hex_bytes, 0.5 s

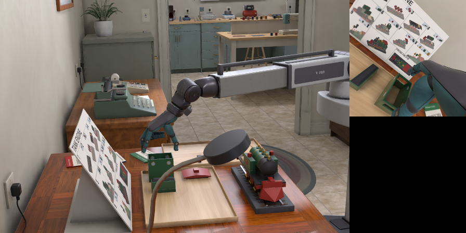R -71 541 1553, 0 100 0, -100 0 -10, 93, tips 15 -10 122, 24 103 119, 7 105 123, -9 31 78, -18 32 70. Base. Camera 659, -1 26 96, 100 3 0

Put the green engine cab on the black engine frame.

8008008008008008004938008008007A97FE7F57F54A7652800800800800800800800800800
